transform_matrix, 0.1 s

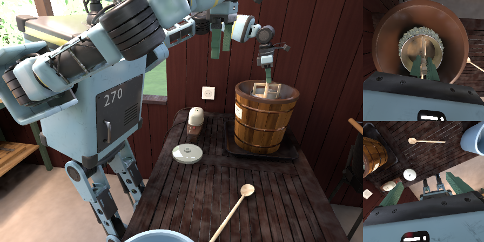R 430 39 561, 0 0 -100, 0 -100 0, 110. L 559 510 356, 24 2 -97, 5 -100 -1, 15. Base. Camera 585 -594 675, -36 81 -47, 92 40 0
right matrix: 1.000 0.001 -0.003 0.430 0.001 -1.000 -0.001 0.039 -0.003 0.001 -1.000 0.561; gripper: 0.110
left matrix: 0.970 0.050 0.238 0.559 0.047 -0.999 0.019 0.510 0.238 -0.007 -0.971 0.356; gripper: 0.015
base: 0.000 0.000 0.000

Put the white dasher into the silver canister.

left matrix: 0.970 0.049 0.237 0.559 0.046 -0.999 0.018 0.510 0.238 -0.006 -0.971 0.316; gripper: 0.000
